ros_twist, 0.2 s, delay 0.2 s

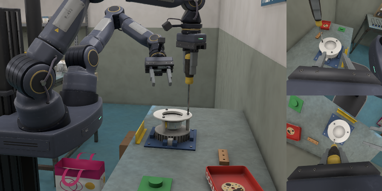R 512 20 249, -1 -1 -100, -57 82 0, 29. L 405 129 182, 22 -79 -57, -96 -27 0, 52. Base. Camera 543 -1013 415, -17 95 -24, 98 18 0

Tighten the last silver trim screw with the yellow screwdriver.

right_twist: {linear: {x: 0.000, y: 0.000, z: -0.002}, angular: {x: -0.01, y: -0.01, z: 2.26}}
right_gripper: {position: 0.000}
left_twist: {linear: {x: 0.000, y: 0.000, z: 0.000}, angular: {x: 0.00, y: 0.00, z: 0.00}}
left_gripper: {position: 0.052}
cmd_vel: {linear: {x: 0.000, y: 0.000}, angular: {z: 0.00}}
